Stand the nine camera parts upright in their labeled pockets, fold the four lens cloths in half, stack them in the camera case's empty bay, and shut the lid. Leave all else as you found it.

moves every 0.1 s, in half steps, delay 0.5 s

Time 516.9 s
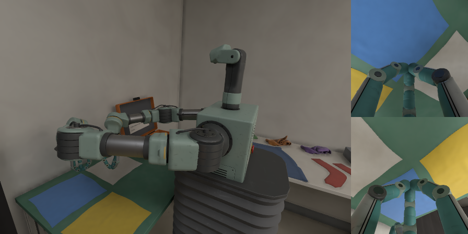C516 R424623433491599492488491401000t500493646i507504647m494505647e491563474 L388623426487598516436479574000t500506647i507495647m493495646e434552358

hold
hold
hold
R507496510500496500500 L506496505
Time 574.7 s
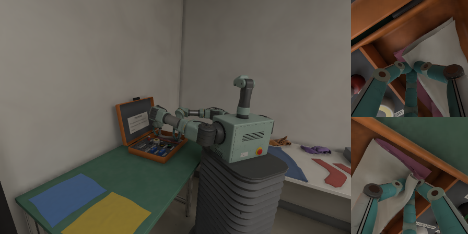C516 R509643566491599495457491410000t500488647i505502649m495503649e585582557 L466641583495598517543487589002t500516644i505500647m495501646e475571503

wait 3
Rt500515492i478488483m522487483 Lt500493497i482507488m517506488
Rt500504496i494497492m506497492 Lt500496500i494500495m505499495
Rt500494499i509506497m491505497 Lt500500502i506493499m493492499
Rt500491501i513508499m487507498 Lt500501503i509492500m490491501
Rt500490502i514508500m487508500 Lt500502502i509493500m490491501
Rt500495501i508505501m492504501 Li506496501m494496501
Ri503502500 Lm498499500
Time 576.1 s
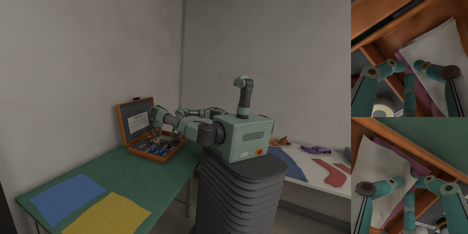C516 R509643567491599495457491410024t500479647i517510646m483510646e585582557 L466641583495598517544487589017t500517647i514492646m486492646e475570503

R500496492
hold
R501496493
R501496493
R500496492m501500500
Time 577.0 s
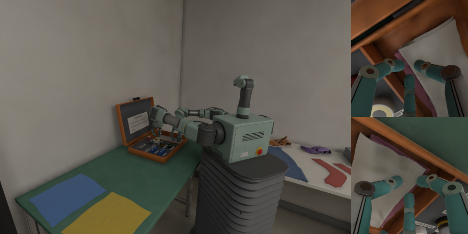C516 R509643566491599495457491410027t500479647i519511647m481510647e584582556 L466641583495598517544487589019t500517647i515491646m485492646e475570503

R504498496
hold
hold
R504486498t500504500i496498500m503498500 L504488498
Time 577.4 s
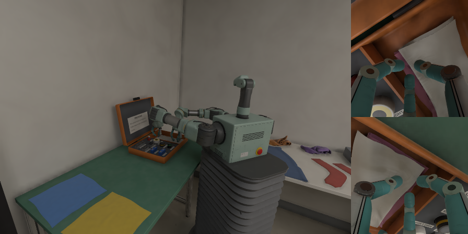C516 R508643565491599495457491410027t500478647i519511647m482510647e584582556 L466641583495598517544487589019t500517647i515491646m485492646e475571503

R506476500t500505498i494497498m506496497 L504478498
R507458498t500504500i498498500m503499500 L507462498
R510446498t500504498i496497498m505497498 L510450498
R514430500t500509497i490494495m510494495 L513436498500498500500
R524422501500496500500t500499501i500500501m499501501 L521428495499496499500
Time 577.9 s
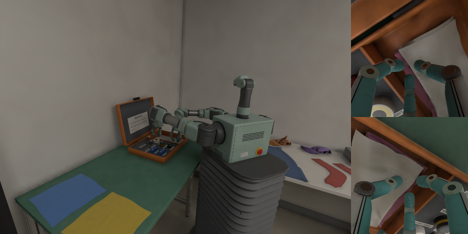C516 R508643564490599495457491410026t500478647i519511647m482510647e584582556 L466641583495598517544487589019t500517647i515491646m485492646e475570503

R550422505501486496500 L542428487494486497500
R577430509504476493500t500495502 L564434478487476496500
R599442511507468490500e567460543 L582444470484468493500
R609454512507464490500 L592452466483464492500
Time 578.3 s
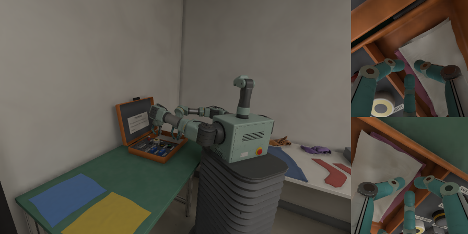C516 R508639565490599495457491410017t500483646i515509646m486508646e584579556 L466637583495598517544487589019t500517647i515491646m485492646e475568503

R612462509507462493500m499500500 L598462457483464492500i500501500
R612470503507460493500 L599470450486462492500
R609480495505462494500 L600480440490462493500
R607488488503464494500 L601486433494464495500
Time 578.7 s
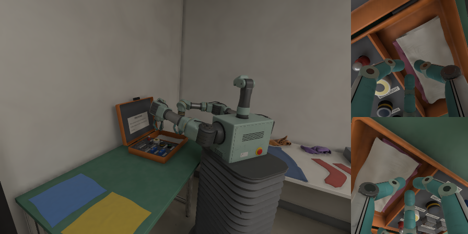C516 R515625565492600496462493408016t500483647i514508646m487508646e590570560 L472625582496599514538489592019t500517647i515491646m485492646e477560503

R601494482501466496500 L599494429496466496500
R598498480500466497500 L598498427497466497500
R596502480500466500500 L598502427499466499500
R593504480500468500500 L598504427500468500500
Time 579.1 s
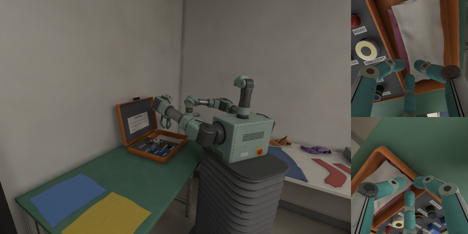C516 R533618567498600499483499401017t500483647i514508647m485508647e605564568 L488619575498600504517497598018t500517647i515492646m485492646e479554503

R590504477500468500500 L599504426500468500500
R587502477499470499500 L598504427499468499500
R578502478499472499500 L590502433499470499500
R569502482499476499500 L580502441499474499500
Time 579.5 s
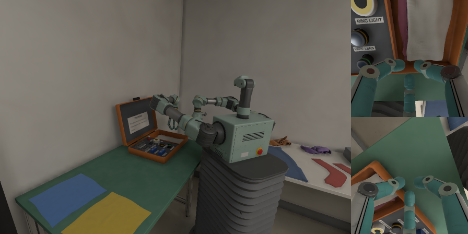C516 R550617565500600501504501400018t500483647i514508647m485508647e620562573 L504617564500600501496499600018t500517647i515492646m485492646e477551499

R556502484500478500500 L566502452499478499500
R545500487500482500500 L555502461499482499500
R534500490500486500500 L541500470500488500500
R524498492 L529498478500492500500
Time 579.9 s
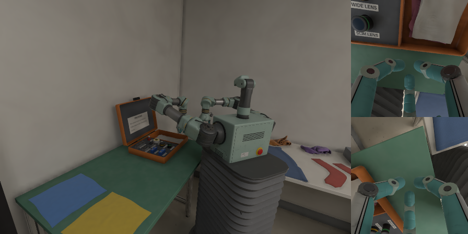C516 R565618562500600501523501403018t500483647i514508647m485508647e634562576 L520618552500600501478499597018t500517647i515492646m485492646e476551497

R514498494 L516498485
R507498496500498500500
hold
hold
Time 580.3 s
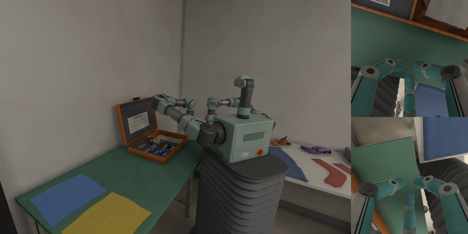C516 R576619559500600500536500407018t500483647i514508647m485508647e644562576 L532619543500600500464500593018t500517647i515492646m485492646e477551500

R500498497
hold
hold
hold
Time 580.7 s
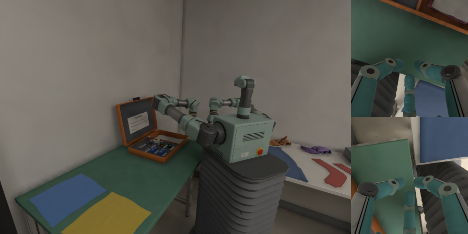C516 R579619558500600500539500408018t500483647i514508647m485508647e646562576 L536619540500600500461500592018t500517647i515492646m485492646e479551501

R497498497 L499498499
hold
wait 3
B498502504
B492510517
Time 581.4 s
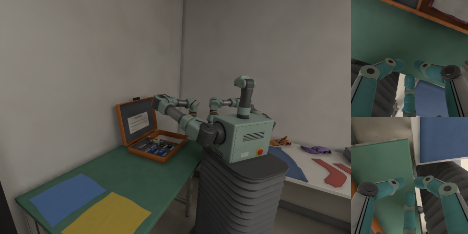C516 R579619558500600500539500408018t500483647i514508647m485508647e646562576 L536619540500600500461500592018t500517647i515492646m485492646e478551501

B482520534
R494494489501500499500 B473530551
B467536562
B465538567
B466537564
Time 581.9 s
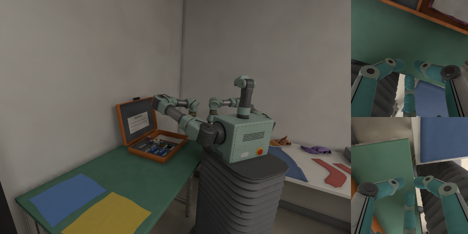C516 R578619558500600500540500408018t500483647i514508647m485508647e645562576 L536619540500600500461500592018t500517647i515492646m485492646e478551500

B471532556
B478524543
B487514526
B495506510
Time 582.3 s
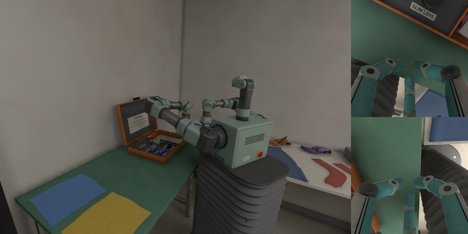C516 R559619541500600500551500414018t500483647i514508647m485508647e623561568 L519619518500600500449500586018t500517647i515492646m485492646e467551470

B499507504
B499515506
B497526511
B495535516
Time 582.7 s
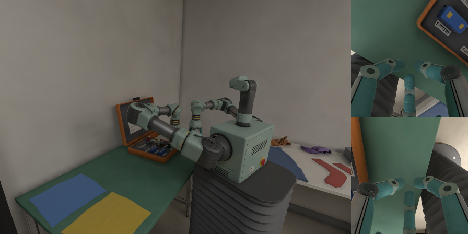C516 R539619517500600501564500423018t500483647i514508647m485508647e598562554 L503619488500600501437499578018t500517647i515492646m485492646e460551433

B493543520
B491550523
B490556526
B489561529
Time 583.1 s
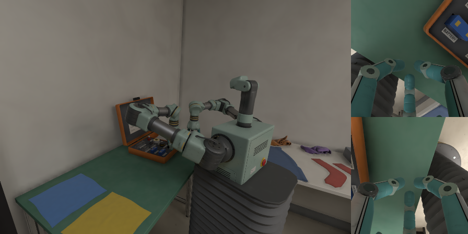C516 R535620513500600499566500425018t500483647i514508647m485508647e592562550 L500619483499600499434500575018t500517647i515492646m485492646e458552426

B489565531
B488568532
B488569532
B488570533
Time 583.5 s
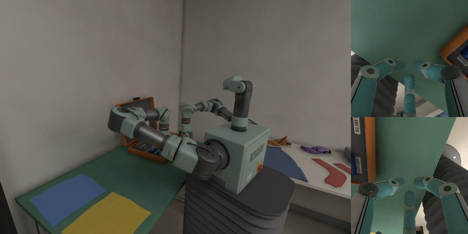C516 R518619495500600500571500429018t500483647i514508647m485508647e574562537 L485619463500600500430500571018t500517647i515492646m485492646e446551405

B488569532
B488566531
B489562529
B490558528
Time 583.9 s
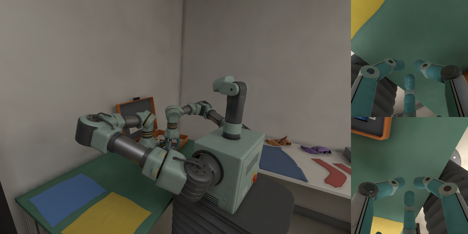C516 R499619472500600500576500435018t500483647i514508647m485508647e548562514 L469619437500600500425500566018t500517647i515492646m485492646e432551372

B491552525
B493545521
B494538517
B495530514
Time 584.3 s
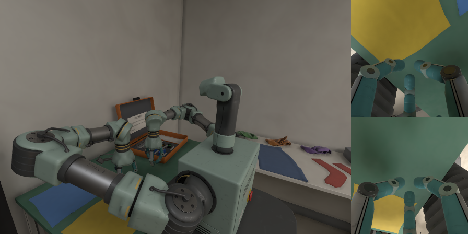C516 R474619436500600500582500443018t500483647i514508647m485508647e522562487 L447619398500600500418500558018t500517647i515492646m485492646e420551335

L504498504 B497520510
B499511505
hold
hold
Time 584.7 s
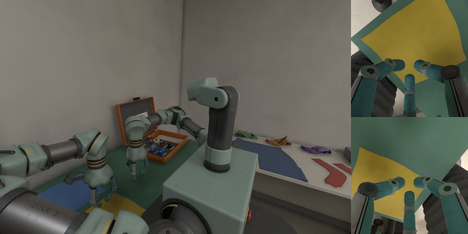C516 R461619412500600500586500448018t500483647i514508647m485508647e504562465 L437619373500600500415500552018t500517647i515492646m485492646e413551305

hold
hold
hold
R501504496t500504500i496498500m504498500 L501504496t500496500i496501500m503501500
